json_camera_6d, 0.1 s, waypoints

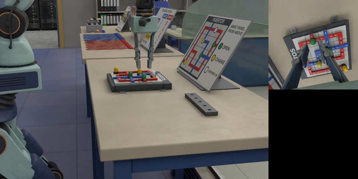R 38 -105 1335, 0 96 27, -99 5 -16, 31. Base. Camera 1217, 0 -96 -27
{"arm": {"position": [0.038, -0.105, 1.335], "rotation": [0.167, 0.270, -0.948, -0.986, 0.045, -0.161], "gripper": 0.031}, "base": [0.000, 0.000, 0.000]}

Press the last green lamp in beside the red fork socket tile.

{"arm": {"position": [0.036, -0.125, 1.328], "rotation": [0.161, 0.269, -0.950, -0.987, 0.041, -0.156], "gripper": 0.067}, "base": [0.000, 0.000, 0.000]}
